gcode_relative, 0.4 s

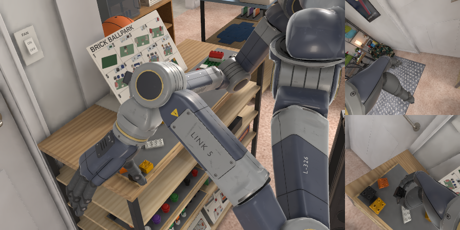R 531 60 70, 0 0 -100, 99 -10 0, 26, tips 15 27 124, 24 68 125, 7 67 125, -10 41 57, -21 41 52. L 402 412 295, 0 0 -100, -82 -57 0, 96, tips 15 12 123, 21 -106 124, 4 -106 125, -13 -107 122, -28 -104 102. Base. Camera 144 747 755, 27 -75 -60, -96 -28 -9

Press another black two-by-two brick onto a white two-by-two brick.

T1 G91 G1 X-27.6 Y-79.9 Z26.2 A0.1 B-0.1 C0.0 S11.4
T1 M100 (ring) 0.1 1.2 -0.5
T1 M100 (little) -0.4 0.8 -0.9
T2 G91 G1 X-0.2 Y-0.4 Z0.2
